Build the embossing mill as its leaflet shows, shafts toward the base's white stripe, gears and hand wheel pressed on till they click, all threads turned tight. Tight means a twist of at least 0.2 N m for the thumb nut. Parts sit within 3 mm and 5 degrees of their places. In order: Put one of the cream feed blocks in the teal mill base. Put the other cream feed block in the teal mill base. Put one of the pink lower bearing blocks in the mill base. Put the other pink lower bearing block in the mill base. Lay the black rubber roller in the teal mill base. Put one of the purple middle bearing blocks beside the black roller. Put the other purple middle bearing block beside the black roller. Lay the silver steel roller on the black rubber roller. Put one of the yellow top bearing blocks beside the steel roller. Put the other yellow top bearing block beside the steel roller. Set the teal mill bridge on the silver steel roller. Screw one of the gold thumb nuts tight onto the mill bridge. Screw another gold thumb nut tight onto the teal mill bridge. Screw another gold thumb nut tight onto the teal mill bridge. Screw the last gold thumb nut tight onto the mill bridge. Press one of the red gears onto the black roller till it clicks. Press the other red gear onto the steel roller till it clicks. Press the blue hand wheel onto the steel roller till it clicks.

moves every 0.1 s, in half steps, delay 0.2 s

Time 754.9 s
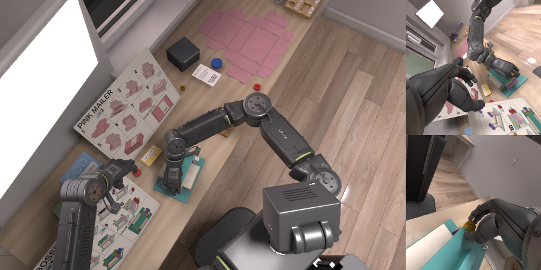C567 R483766311499600494492494401023t513521604i520557605m505557605r492534556l482533550e550713363 L448714304500600499452499412040t512487604i520434605m506434605r492466555l482467550e440682212

Rt501509498i499495499m500494498r500500499
Rt502522492i498488496m499487495r500500498l500500498
Rt504533483i497480492m499481491r500500497
Rt504533483i497480492m499481491l501500498
Rt505534482i497479492m499481491r500500498l501501498
R504498500r500500498
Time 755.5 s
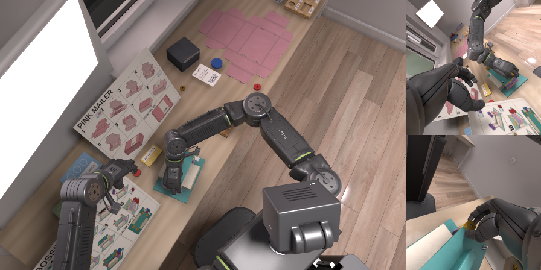C567 R483766311499600494492494401016t512526604i520555605m506554605r492534553l482533548e550713363 L448714304500600499452499412040t512487604i520434605m506434605r492466555l482467550e440682212

Ri496480492r500500498l500500498
Ri495482493r500500498l500500498
Rt505533483i495483493r500500498
Rt504526489i496486495m499485493r500500498l500500498
Rt504524490i496487495r500501498
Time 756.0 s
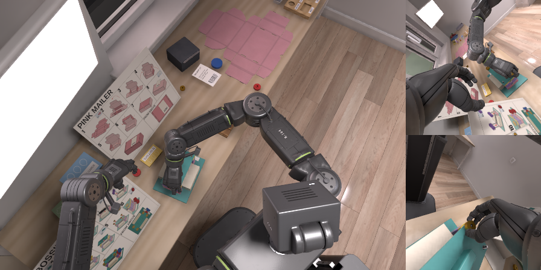C567 R483766311499600494492494401015t512526604i522553605m505555605r492533550l482534545e550713363 L448714304500600499452499412040t512487604i520434605m506434605r492466555l482467550e440682212

R502498499500504500500m500485494l500501498
R502500499500516500500t505527488i496485494m501484493
R502500499500528500500t506530485i496483493m501483492r500501499e518486512
R503500501500536500500t507534482i496481492m499481490
R503498501500538500500
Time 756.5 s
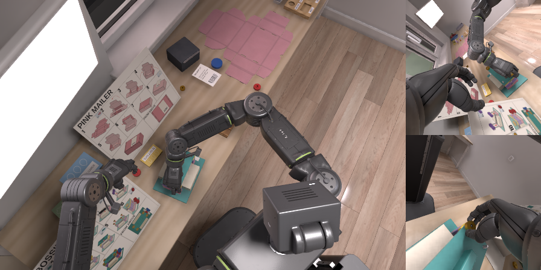C567 R483766311499600494487494401016t511526604i521553605m505555605r492534548l482535543e551712363 L448714304500600499452499412040t512487604i520434605m506434605r492466555l482467550e440682212

R503498501500540500500r499501499
R502498499500536500500
R501498497500524500500t508532483i494483493m505485493
hold
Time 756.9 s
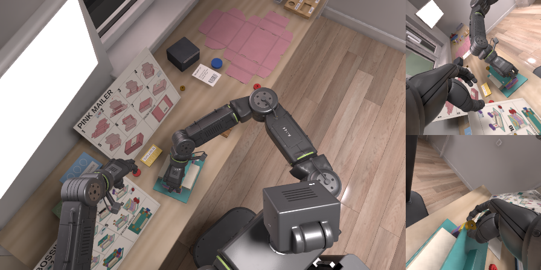C567 R483766311498600494464494407012t508528603i523553605m499551604r492536547l482535543e555709366 L448714304500600499452499412040t512487604i520434605m506434605r492466555l482467550e440683212

Rt509531484
Rt508530485i496482493m503486493
Rt509532483i496481492m502485492
R506498498500502500500
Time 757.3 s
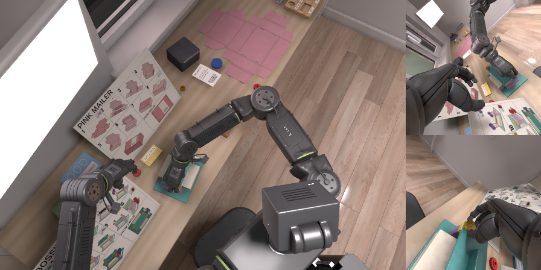C567 R482766311498600494457494410013t508527603i521554605m503552604r491536547l482535543e556708367 L448714304500600499452499412040t512487604i520434605m506434605r492466555l482467550e440683212

R508498499500512500500m500484492
R507498497501520502500
hold
R507498497500508500500
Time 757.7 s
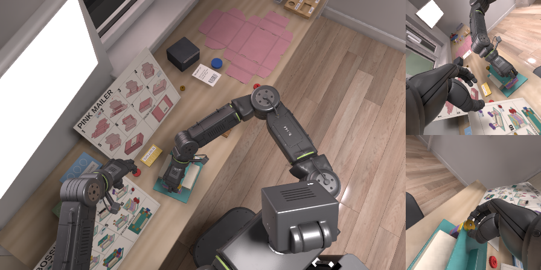C567 R482766311497600494453494412012t508528603i521555605m505552605r491536547l482535543e556707367 L448714304500600499452499412040t512487604i520434605m506434605r492466555l482467550e440683212

hold
hold
R508498499500510500500t511531484m498483491
R510498498500520500500
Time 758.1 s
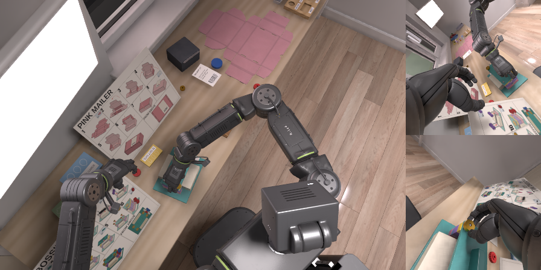C567 R482766311497600494449494415012t507528603i521554605m506552605r491536547l482535543e557706367 L448714304500600499452499412040t512487604i520434605m506434605r492466555l482467550e440683212

R510498498500518500500
Rt512531484i497482493m497482490
hold
hold
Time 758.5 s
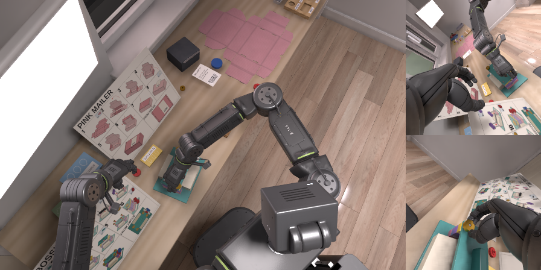C567 R482766311496600495441493420012t506528603i521554605m507552605r491536547l482535543e558704367 L448714304500600499452499412040t512487604i520434605m506434605r492466555l482467550e440683212

Rt514530484i495483494m501487494
R504498498m502489495
hold
Rt514530484i495482493m500486492
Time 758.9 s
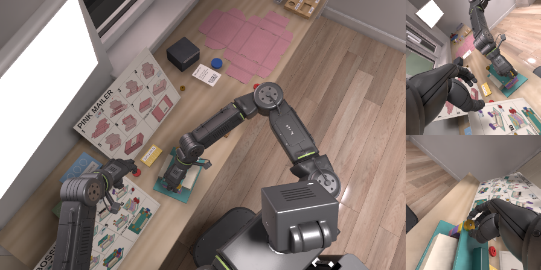C567 R482766311496600495440493420010t506529602i523554606m503550604r491536547l482535543e558703368 L448714304500600499452499412040t512487604i520434605m506434605r492466555l482467550e440683212

hold
R504498498
Rt514530484m503493497
Rm503496499
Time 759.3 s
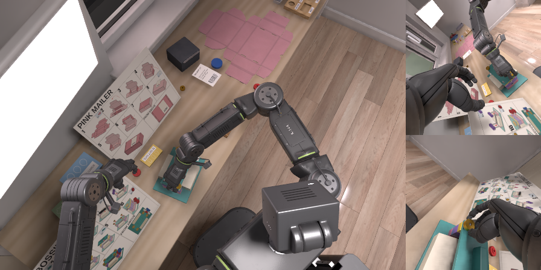C567 R482766311496600494441493420008t507530602i524555606m501547603r491536547l482535543e558704367 L448714304500600499452499412040t512487604i520434605m506434605r492466555l482467550e440683212

hold
Rt512528484i493479492m501496497
hold
Rt507517493i495488497m500497499
Rt500502500i498499500m499500500
R506498493t500499500i499501500m500501501
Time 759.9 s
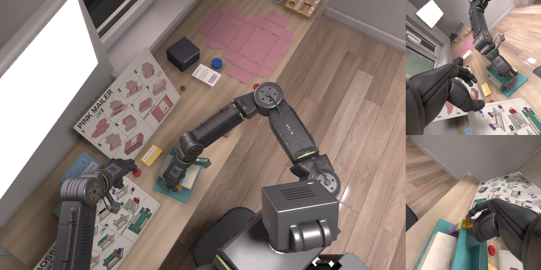C567 R482766312496600495440493420006t510531602i527556606m504545602r491536547l482535543e558704368 L448714304500600499452499412040t512487604i520434605m506434605r492466555l482467550e440683212

Rt500499500i500502500m500503501
Rt501499499i500502499
Rt501499500i500503500m500505501
Rt502491501i498506500m500514502r500499502l500499502
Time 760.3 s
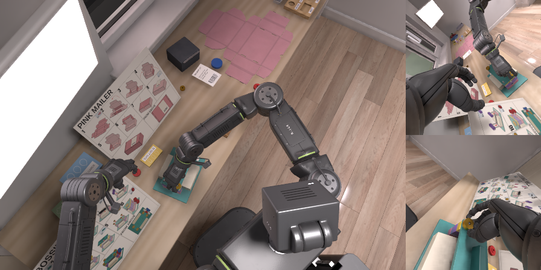C567 R482766312496600495440493420010t508528603i526558606m503544602r491536547l482535543e558704367 L448714304500600499452499412040t512487604i520434605m506434605r492466555l482467550e440683212

Rt503487501i497506500m501520503r500498505l500498505
Rt503489501i496502500m502523503r500499504l500499504
Rt502495501i496499500m502510502r501498503
Rm501500501r500500504l501500501
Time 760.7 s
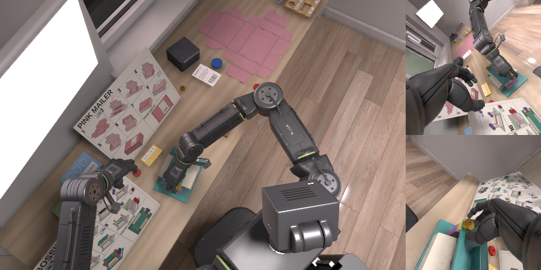C567 R482766311496600494440493420026t510521604i524564606m503556604r491534549l482534545e558704367 L448714304500600499452499412040t512487604i520434605m506434605r492466555l482467550e440683212

Rl501500501
Rm500497500l500500501
Rl500500501
Rr500500501l500500501
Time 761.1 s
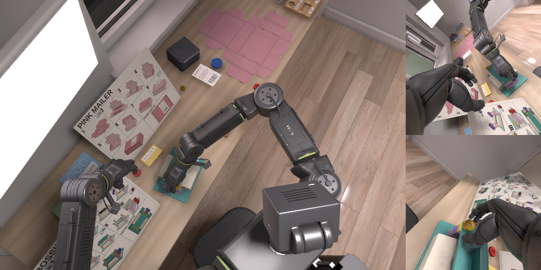C567 R482766311496600495441494420035t513516605i520563606m505564606r492534554l482533548e558704367 L448714304500600499452499412040t512487604i520434605m506434605r492466555l482467550e440683212

Rl500500501
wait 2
Rt500505500i500493500m500495500l501499501
hold
Rt500505500i500493500m500494500
Rt500505500i500498500m500494500
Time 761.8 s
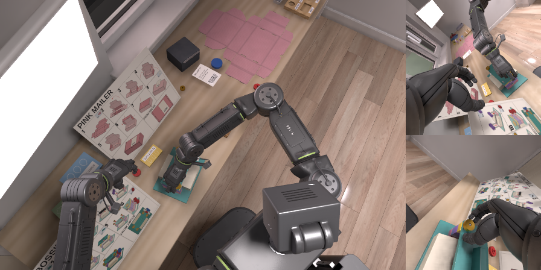C567 R482766311496600495441494420029t513517605i520559606m505560606r491534555l482533550e558704367 L448714304500600499452499412040t512487604i520434605m506434605r492466555l482467550e440683212

Rt500505500i499498499m500494500
Rt500505500i499499499m500494500
Rt500503500m500494500
Rt501512496i499491498m500494497r500500499l500501499
